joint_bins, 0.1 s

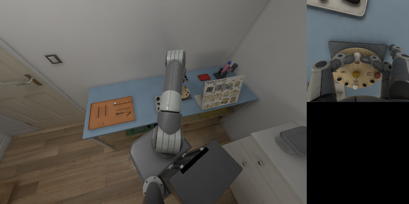R joints 41 63 -14 79 6 47 -53, 462 -486 55, -2 0 -100, 94 -35 -2, 13, tips 0 -21 158, 30 95 177, 0 16 161, -30 95 176. Torso joints 883. Base. Head -34 57. Camera -1 118 940, 46 -31 -83, -56 -83 0

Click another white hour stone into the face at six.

128 127 128 129 128 128 128 0 128 128 128 128 128 128 128 128 128 128 128 128 128 128 128 128 128 128
